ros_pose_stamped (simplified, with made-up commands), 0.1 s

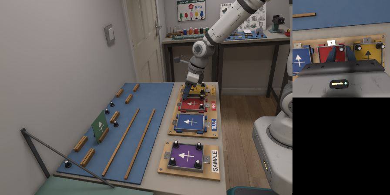R 456 -147 49, 36 -2 -93, -5 -100 1, 32. Base. Camera 403 676 506, 25 -84 -48, -97 -21 -13
pose: {position: {x: 0.4559, y: -0.1470, z: 0.0488}, orientation: {x: 0.983, y: -0.023, z: 0.182, w: 0.008}}
gripper: {position: 0.0325}
base: {forward: 0.0000, left: 0.0000, turn_left: 0.000}

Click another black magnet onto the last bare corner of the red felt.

pose: {position: {x: 0.4817, y: -0.1431, z: 0.0638}, orientation: {x: 0.984, y: -0.024, z: 0.178, w: 0.009}}
base: {forward: 0.0002, left: 0.0000, turn_left: 0.000}
